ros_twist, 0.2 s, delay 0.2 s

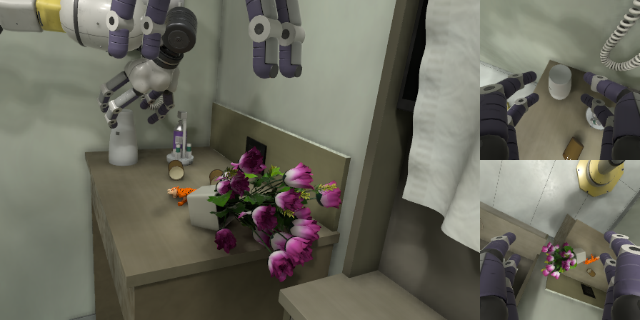R 588 -437 380, 0 0 -100, -14 99 0, 202, tips 29 -117 235, 29 116 235, -29 116 235, -29 -116 235. L 875 183 170, 0 68 -74, 100 0 1, 109, tips 29 67 235, 29 -67 235, -29 -67 234, -29 67 235. Camera 273 -794 384, 73 62 -29, 67 -74 9

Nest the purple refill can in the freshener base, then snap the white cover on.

right_twist: {linear: {x: 0.000, y: 0.000, z: 0.000}, angular: {x: 0.00, y: 0.00, z: 0.00}}
right_gripper: {position: 0.202}
right_thumb: {thumb_x: 0.000, thumb_y: 0.000, thumb_z: 0.000}
right_index: {index_x: 0.000, index_y: 0.000, index_z: 0.000}
right_middle: {middle_x: 0.000, middle_y: 0.000, middle_z: 0.000}
right_ring: {ring_x: 0.000, ring_y: 0.000, ring_z: 0.000}
left_twist: {linear: {x: -0.001, y: 0.056, z: -0.062}, angular: {x: 0.00, y: 0.00, z: 0.00}}
left_gripper: {position: 0.088}
left_thumb: {thumb_x: 0.000, thumb_y: -0.060, thumb_z: 0.001}
left_index: {index_x: 0.000, index_y: 0.063, index_z: 0.001}
left_middle: {middle_x: 0.000, middle_y: 0.062, middle_z: 0.000}
left_ring: {ring_x: 0.000, ring_y: -0.062, ring_z: 0.001}
